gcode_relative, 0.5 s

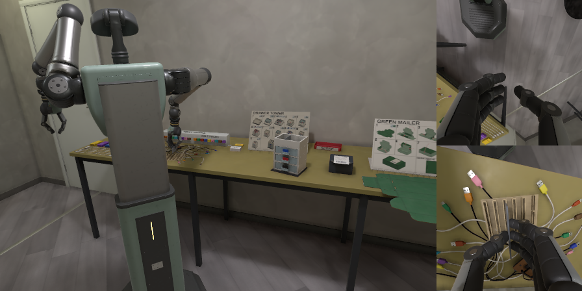R 563 -306 83, 6 9 -99, 54 84 11, 0, tips 0 -8 144, 23 7 146, 0 6 146, -23 6 146. L 398 332 334, 0 1 -100, -1 100 1, 15, tips 0 17 144, 23 -15 146, 0 -16 146, -23 -15 146. Base. Camera -1129 101 659, 87 -38 -32, -41 -91 -4

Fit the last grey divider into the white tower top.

T1 G91 G1 X-9.8 Y-2.6 Z59.8 A0.1 B-0.1 C0.5 S0.0
T2 G91 G1 X0.0 Y0.0 Z0.0 A0.0 B0.0 C0.0 S16.0
